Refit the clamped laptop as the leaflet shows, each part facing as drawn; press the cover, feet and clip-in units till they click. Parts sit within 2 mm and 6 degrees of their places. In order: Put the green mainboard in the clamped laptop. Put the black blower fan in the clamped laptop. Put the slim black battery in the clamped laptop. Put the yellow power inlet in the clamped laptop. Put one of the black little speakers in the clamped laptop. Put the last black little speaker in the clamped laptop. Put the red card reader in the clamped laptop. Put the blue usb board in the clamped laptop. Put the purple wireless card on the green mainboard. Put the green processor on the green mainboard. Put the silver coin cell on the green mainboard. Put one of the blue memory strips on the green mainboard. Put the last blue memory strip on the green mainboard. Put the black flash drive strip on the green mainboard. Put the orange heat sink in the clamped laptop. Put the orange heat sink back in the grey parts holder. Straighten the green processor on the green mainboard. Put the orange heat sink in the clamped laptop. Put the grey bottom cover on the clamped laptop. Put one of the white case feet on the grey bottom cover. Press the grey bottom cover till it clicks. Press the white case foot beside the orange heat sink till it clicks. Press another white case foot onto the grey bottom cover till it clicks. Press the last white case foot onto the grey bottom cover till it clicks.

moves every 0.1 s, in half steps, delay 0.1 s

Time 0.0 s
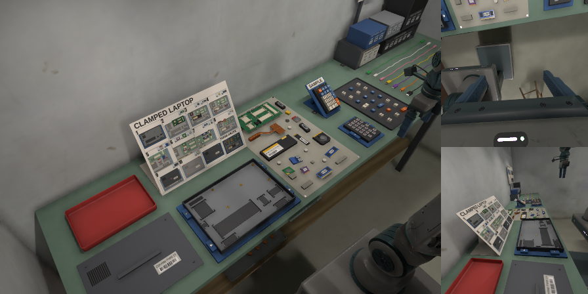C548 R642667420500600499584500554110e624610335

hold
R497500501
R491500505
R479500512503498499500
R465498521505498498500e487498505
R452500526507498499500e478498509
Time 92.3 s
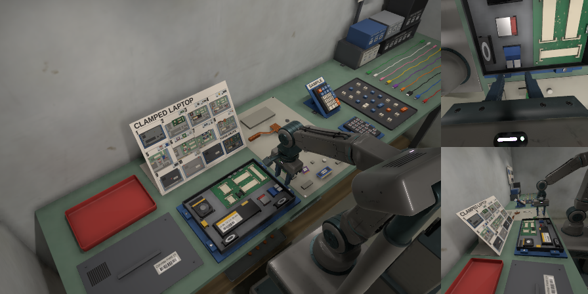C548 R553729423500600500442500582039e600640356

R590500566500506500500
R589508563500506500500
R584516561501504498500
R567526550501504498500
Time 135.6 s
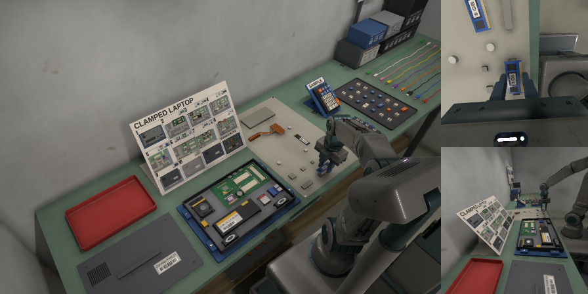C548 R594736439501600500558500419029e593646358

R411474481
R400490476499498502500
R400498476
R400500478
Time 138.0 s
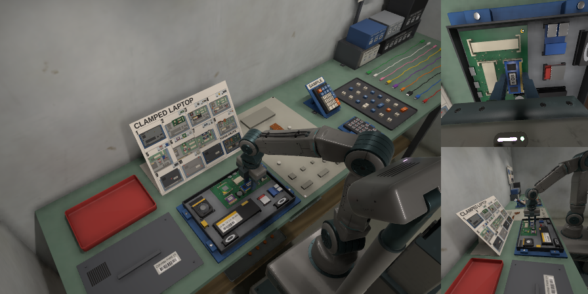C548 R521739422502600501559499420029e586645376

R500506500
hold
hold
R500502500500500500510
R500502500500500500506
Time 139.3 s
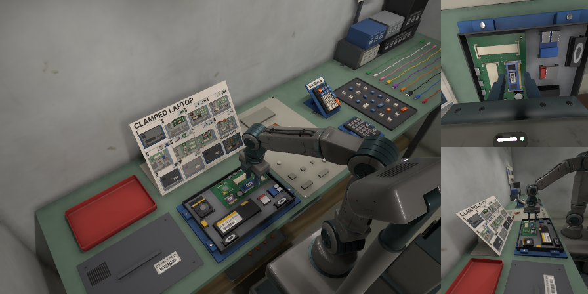C548 R525732424501600501560500420035e588645372

R591484546500496500504
R600496551
R602500550500496500500
R600500551
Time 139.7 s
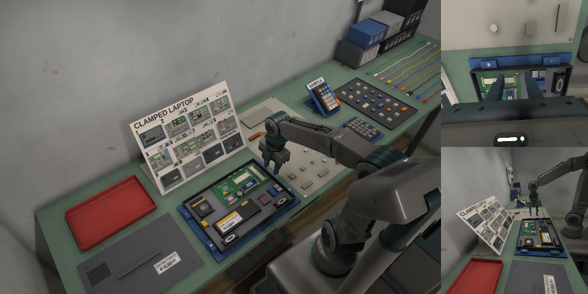C548 R544729434501600500561500421039e590645364

R600500551501498498500
R600500551501496498500
R600500551
R600500551501498498500
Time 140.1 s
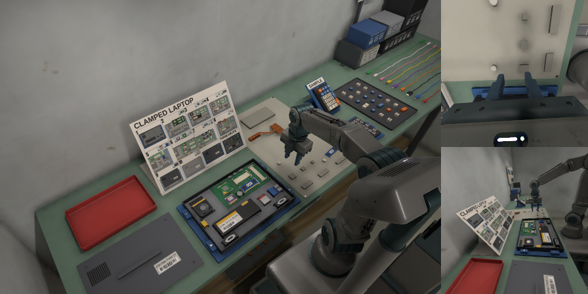C548 R565729444500600500564500423039e591645364

R600500551501496498500
R601500549
R600502551500498500500
R601502549501498498500
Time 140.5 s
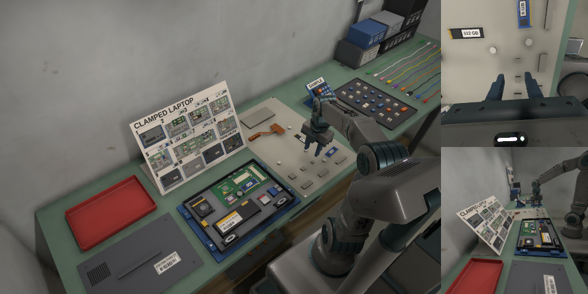C548 R587729455500600500565500424039e592645370

R598504550501496498500
R591516546
R580530541500498500500
R554538526
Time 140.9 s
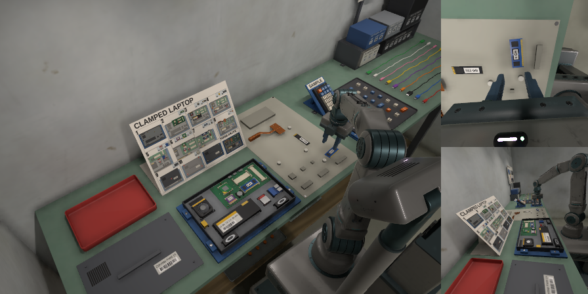C548 R607732465500600500567500426039e595645381

R525536512501498498500
R505522503
R500508500
hold
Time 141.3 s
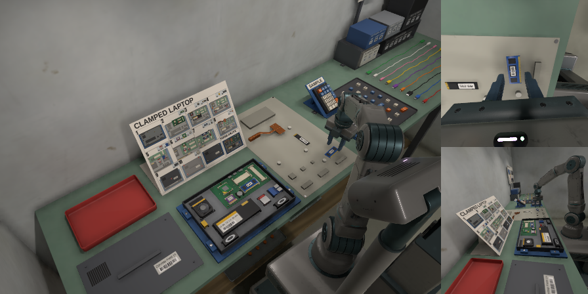C548 R612737468501600500568500426039e597646388

hold
R500510500
R500520500
R500528500
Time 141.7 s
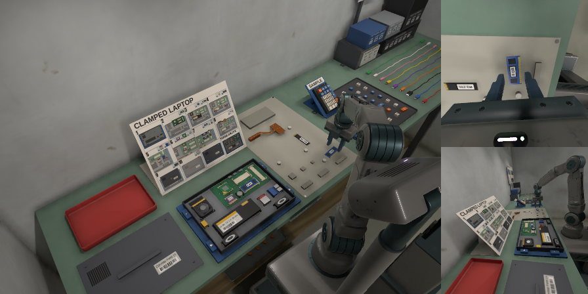C548 R612739468501600500568500426039e597646388

R500530500
R500526500
R500520500
R500512500
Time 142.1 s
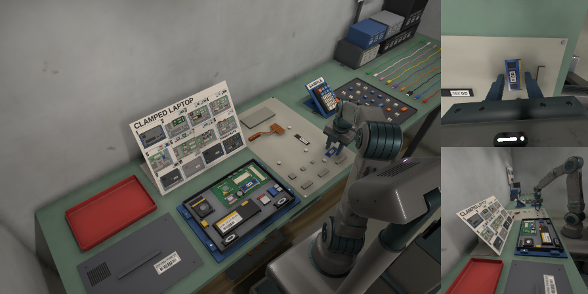C548 R612745468501600500568500426039e598647390

R500506500
R500502500
hold
R500500500500502500461
hold
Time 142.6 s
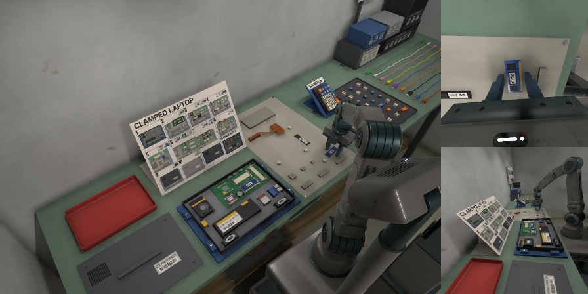C548 R612746468501600500568500426039e598647391

hold
hold
R500498500
R500486500
R498470499
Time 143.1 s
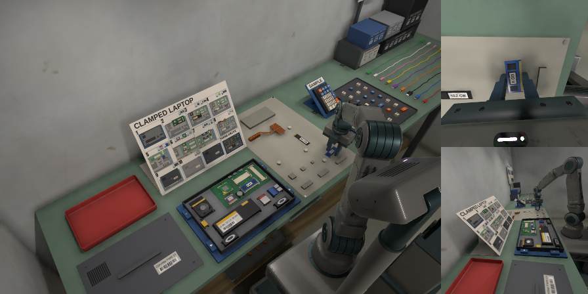C548 R612746468501600500567500426029e598647391

R492448498
R481436493
R452442484
R425460472499502502500
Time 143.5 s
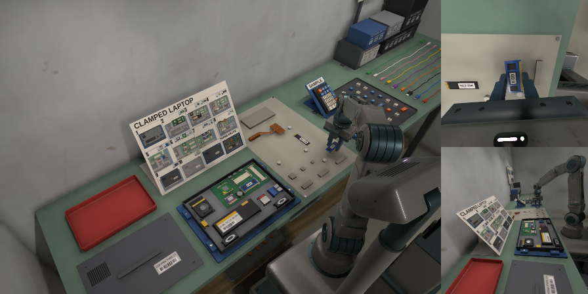C548 R610736467501600500567500426029e597646386

R408480466497504501500
R400494463500504500500
R399500462500504500500
R397500461
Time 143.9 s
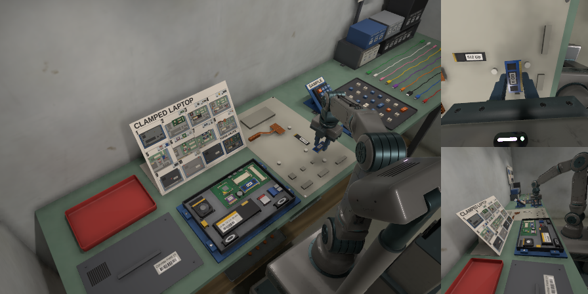C548 R592731461501600500565499424029e594645377

R398500464499502502500
R399500462499502502500
R399500462499504502500
R399500462
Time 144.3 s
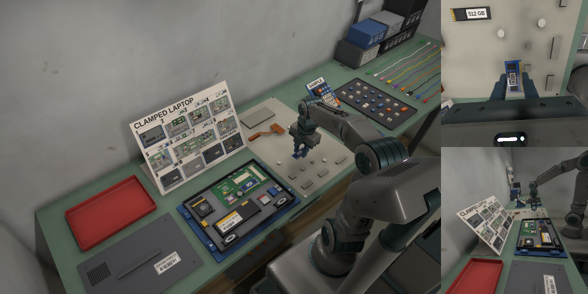C548 R570731452501600500564500423029e592645372

R399500462500502500500
R399500462500502500500
R399500462499504502500
R399500462
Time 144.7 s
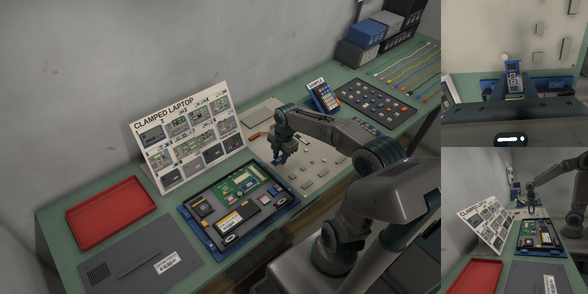C548 R549731444502600500562499422029e590645373

R399500462499502502500
R398500464500502500500
R406508465500504500500
R417516469e481506549
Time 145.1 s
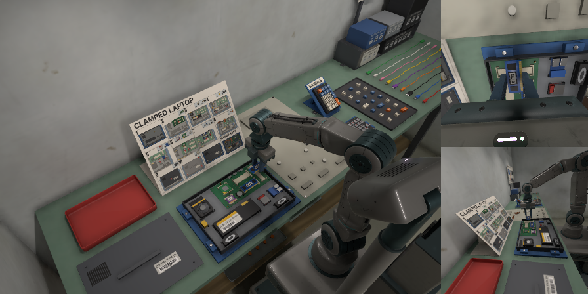C548 R527731436502600500560499420029e587645379

R445526480
R475528492
R491520496
hold
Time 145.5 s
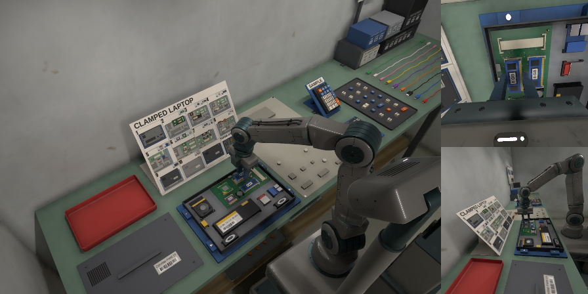C548 R515736432502600500559499420029e583647387

R502500501
hold
hold
hold
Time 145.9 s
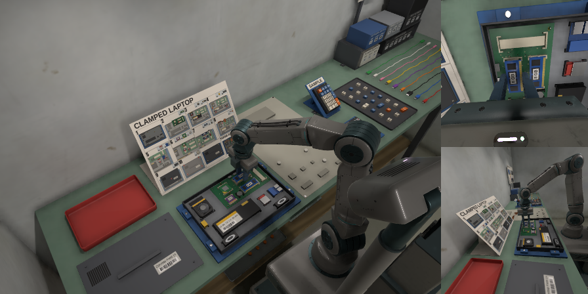C548 R515737432501600500559499420029e583647388

R500504500
R500510500
R499510502
R500508500
R502506501
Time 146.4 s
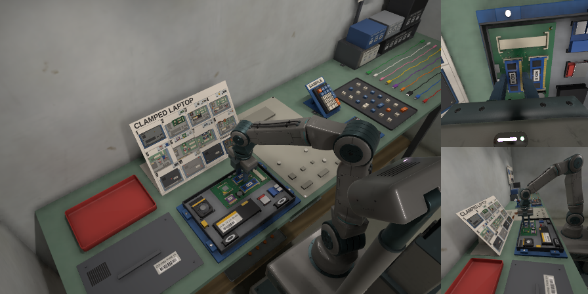C548 R514738432501600500559499420029e583647388

R502506501
hold
R500502500
hold
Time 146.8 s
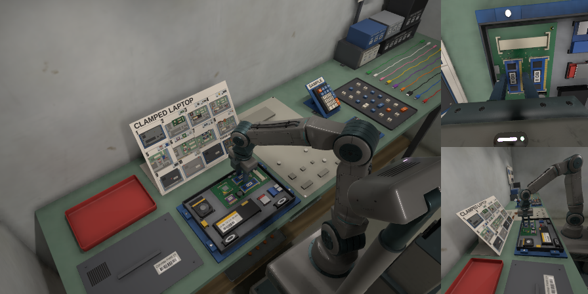C548 R515739432502600501559500420029e583647389

hold
R500502500499502502510
R500502500499502502506
R500502500500500500500
hold
R500490500
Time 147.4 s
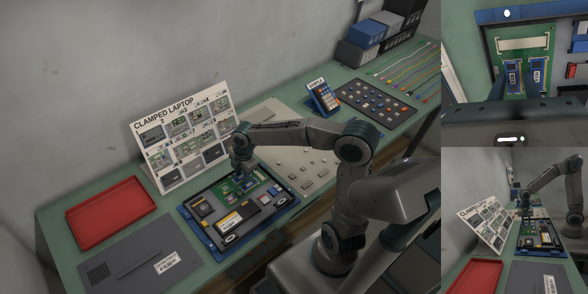C548 R515739432501600500559500419034e583647389

R502472501
R513458511500508500500
R529454527500520500500
R547462545502530501497
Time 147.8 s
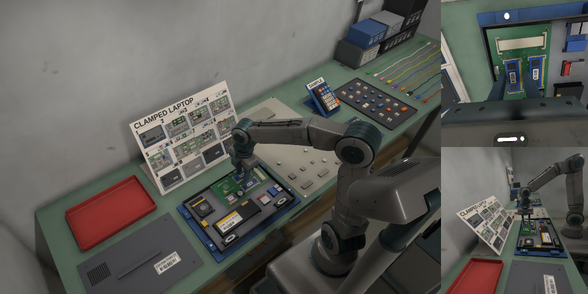C548 R516735431502600500558499418034e584647386

R558478546502536501500
R558490546500538500500
R560498549500538500500
R560500549500538500500
